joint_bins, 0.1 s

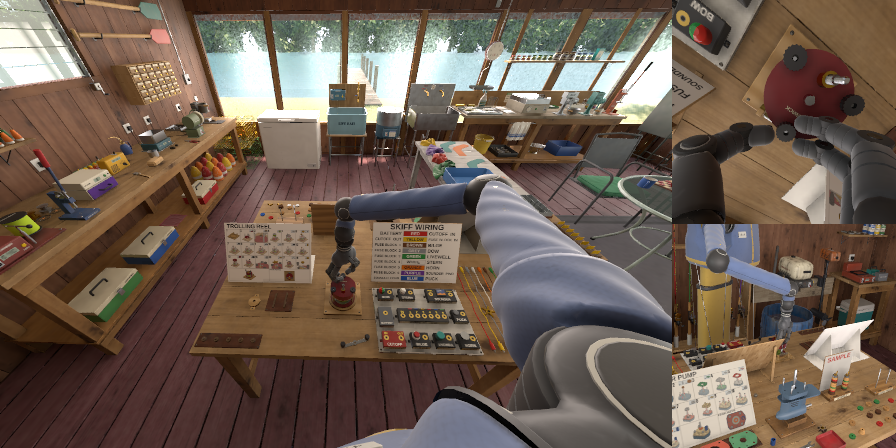R joints 75 47 -99 98 -72 -13 40, 721 -306 102, 0 0 -100, -17 99 0, 21, tips 0 -23 158, 15 21 161, -15 21 160. Torso joints 918. Base. Camera 138 -40 932, 72 -28 -63, -37 -93 0

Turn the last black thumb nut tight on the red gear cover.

131 127 124 128 130 129 91 36 128 128 128 128 128 128 128 128 128 128 128 128 128
